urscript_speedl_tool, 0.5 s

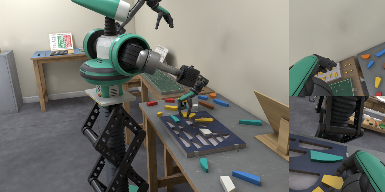R 204 640 1539, -5 94 -33, -100 -4 4, 11, tips 15 28 125, 15 65 126, 7 43 70, -10 41 62, -21 40 56. L 120 164 1855, 0 100 0, -88 0 -48, 96, tips 15 12 123, 21 -106 124, 4 -106 125, -13 -107 122, -28 -104 102. Base. Camera 1522, -2 32 95, 100 5 0

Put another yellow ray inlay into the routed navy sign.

speedl(in_tool([0.003, 0.005, -0.026, 0.12, 0.32, 0.11]), a=5) # right
rq_move(255) # right
set_thumb([0.003, 0.001, -0.001]) # right
set_index([0.000, 0.000, 0.000]) # right
set_middle([0.000, 0.000, 0.000]) # right
set_ring([0.000, 0.000, 0.000]) # right
set_little([0.000, 0.000, 0.000]) # right
speedl(in_tool([0.000, 0.000, 0.000, 0.00, 0.00, 0.00]), a=5) # left
rq_move(0) # left
set_thumb([0.000, 0.000, 0.000]) # left
set_index([0.000, 0.000, 0.000]) # left
set_middle([0.000, 0.000, 0.000]) # left
set_ring([0.000, 0.000, 0.000]) # left
set_little([0.000, 0.000, 0.000]) # left
set_base([0.000, 0.000, 0.000])
